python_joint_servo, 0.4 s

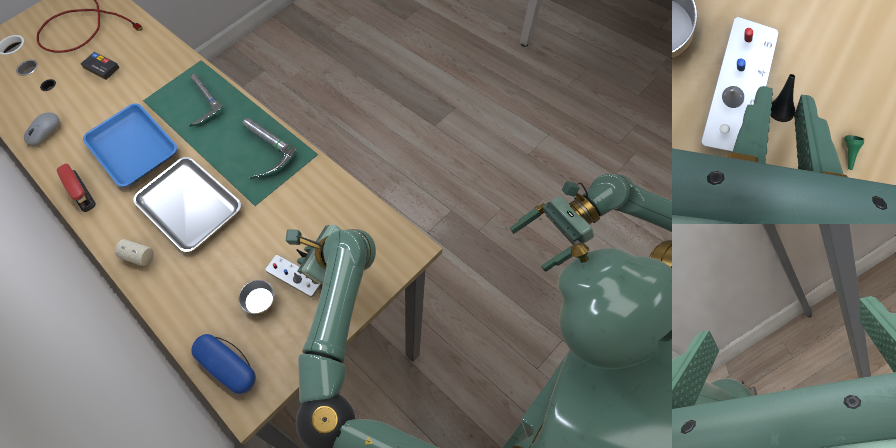R joints -14 49 27 131 -84 71 -76, 412 -250 756, 33 88 -35, 90 -41 -17, 110. L joints 120 25 -91 87 -148 94 50, 741 123 867, 62 7 -78, 20 -98 8, 19. Torso joints 103. Camera 264 379 1874, 41 -30 -86, -73 -67 -11
right.servo_j([-0.250, 0.847, 0.469, 2.278, -1.470, 1.239, -1.331])
right.gripper.move(0.110)
left.servo_j([2.088, 0.439, -1.585, 1.511, -2.588, 1.638, 0.869])
left.gripper.move(0.019)
torso.move(0.103)

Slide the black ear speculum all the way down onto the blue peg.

right.servo_j([-0.252, 0.846, 0.470, 2.279, -1.469, 1.240, -1.332])
left.servo_j([2.126, 0.498, -1.707, 1.500, -2.623, 1.485, 0.863])
left.gripper.move(0.015)
